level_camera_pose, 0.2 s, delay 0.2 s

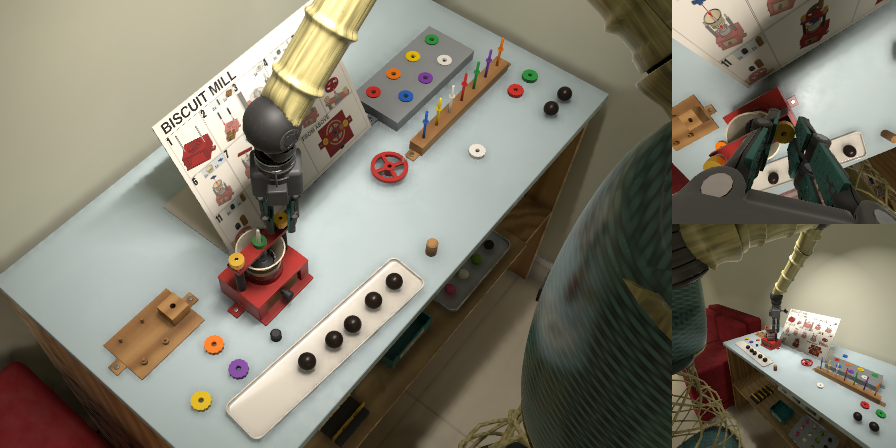R -94 1104 771, -1 100 -1, 100 1 8, 23. Base. Camera 2062, 0 83 56, 100 0 0
R476776443499600499600501508023 B500500500

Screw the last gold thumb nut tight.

R477776443500600500570500428017
